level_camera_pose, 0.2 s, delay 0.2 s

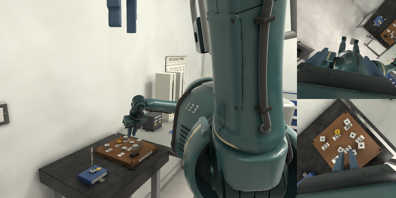R -85 423 1022, -21 90 38, 88 0 48, 16. L -48 -53 427, 0 100 0, 15 0 99, 110. Base. Camera 1389, 0 22 97, 100 -1 0
R479606505479590538588500548016 L488487357500600500515500599110 B500500500

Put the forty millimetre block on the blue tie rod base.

R487612516491597523593500537040
